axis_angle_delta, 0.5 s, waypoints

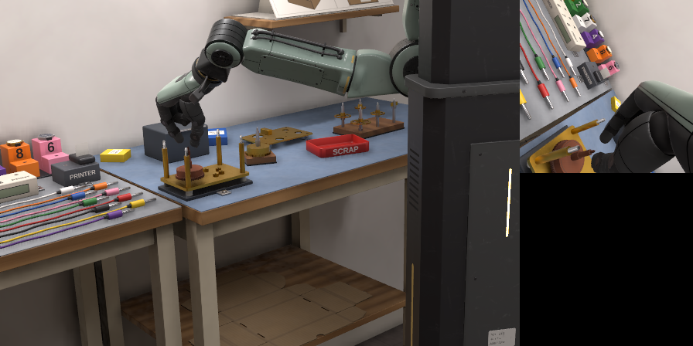R 317 458 118, 35 -13 -93, 64 76 14, 6, tips 20 38 149, 21 74 150, 8 52 89, -14 48 80. Base. Camera -1268 537 510, 95 -14 -29, -15 -99 -4

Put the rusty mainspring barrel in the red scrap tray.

position: -0.1 -0.1 -2.8; rotation: 0.58 0.66 0.48 0.2; gripper: 0.6; thumb: 0.0 0.0 0.0; index: 0.0 0.0 0.0; middle: 0.0 0.0 0.0; ring: 0.0 0.0 -0.1
base: 0.0 0.0 0.0
